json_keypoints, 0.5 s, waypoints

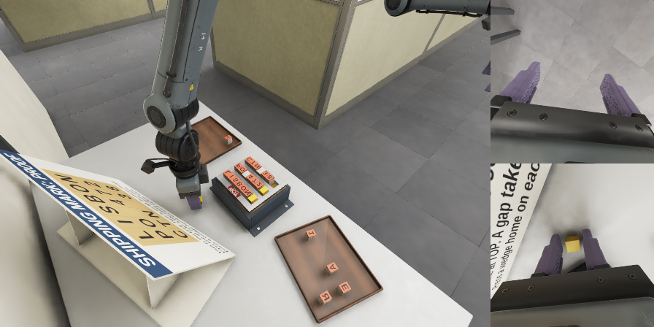R -49 -672 16, 0 0 -100, -64 77 0, 34. L 532 -58 217, 0 0 -100, 0 100 0, 94. Camera 257 -915 561, -34 57 -74, 87 50 -2
{"right": {"points": [-49.1, -671.8, 136.3, -31.6, -692.4, 16.4, -65.8, -650.9, 16.3]}, "left": {"points": [531.5, -57.5, 336.8, 531.6, -0.5, 216.8, 531.6, -114.5, 216.8]}}

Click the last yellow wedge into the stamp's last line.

{"right": {"points": [-33.2, -668.3, 160.1, -38.4, -696.9, 40.6, -54.1, -645.5, 41.0]}}
